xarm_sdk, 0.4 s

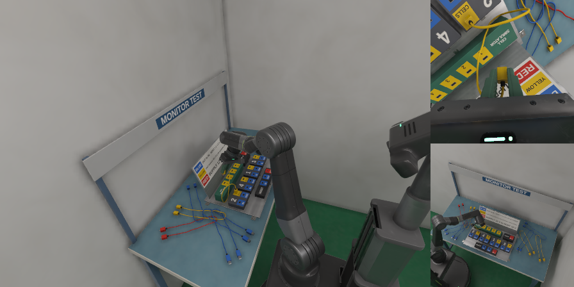R 512 -282 174, 38 19 -91, 43 83 35, 17. Base. Camera 67 501 920, 44 -73 -52, -89 -45 -13
arm.set_servo_cartesian([511.8, -281.9, 173.7, 158.6, 13.2, 147.4])
arm.set_gripper_position(130)
base.move(0.0, 0.0, 0.0)

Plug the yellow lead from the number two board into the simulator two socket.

arm.set_servo_cartesian([514.2, -336.9, 148.5, 175.5, 27.5, 173.1])
arm.set_gripper_position(0)
base.move(0.1, -0.1, 0.0)
